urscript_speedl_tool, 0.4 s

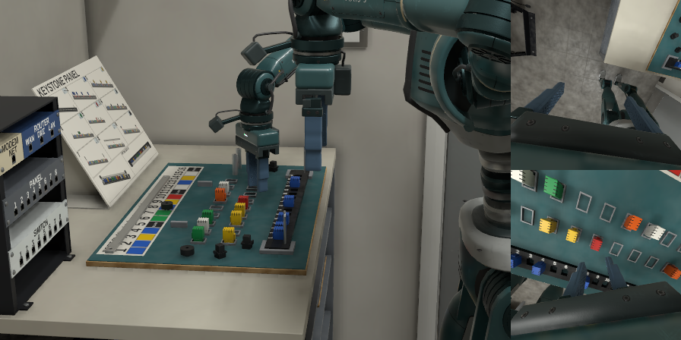R -5 537 1646, 0 100 0, -44 0 90, 35. L 77 306 1084, 0 100 0, 14 0 99, 110. Base. Camera 1487, -1 30 96, 100 2 0

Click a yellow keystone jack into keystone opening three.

speedl(in_tool([0.107, -0.051, 0.015, -0.01, 0.00, -1.81]), a=5) # right
rq_move(173) # right
speedl(in_tool([0.000, 0.000, 0.000, 0.00, 0.00, 0.00]), a=5) # left
rq_move(0) # left
set_base([0.000, 0.000, 0.000])
